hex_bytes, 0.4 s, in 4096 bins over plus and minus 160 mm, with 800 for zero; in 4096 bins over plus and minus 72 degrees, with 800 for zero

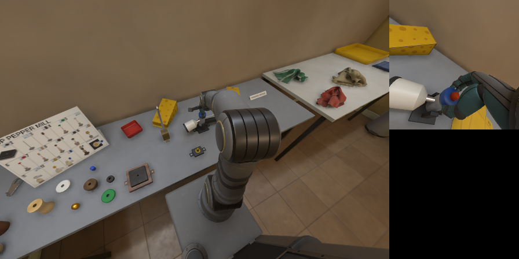R 43 514 513, 1 100 -1, -3 1 100, 34, tips 13 17 104, 20 63 105, 5 64 106. Base. Head -26 52. Camera 637, 0 79 62, 100 0 0

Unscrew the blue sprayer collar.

8018058018017FE4EEC44800800800800800800800800800800800800800800
